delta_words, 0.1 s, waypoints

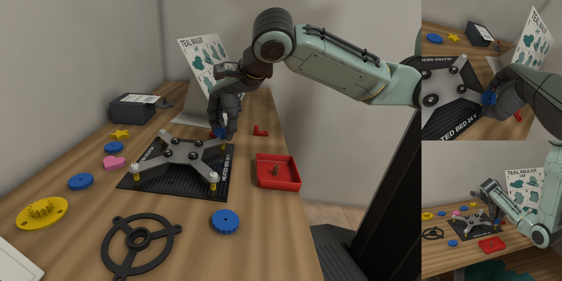R 39 253 532, -1 100 -1, -41 0 91, 38, tips 20 25 149, 31 83 150, 8 83 150, -13 51 67. Camera 317, 1 48 88, 100 -2 0

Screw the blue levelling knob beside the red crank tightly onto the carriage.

R down 2 cw 21 close 14t501520496i498489497m500490497r500500500
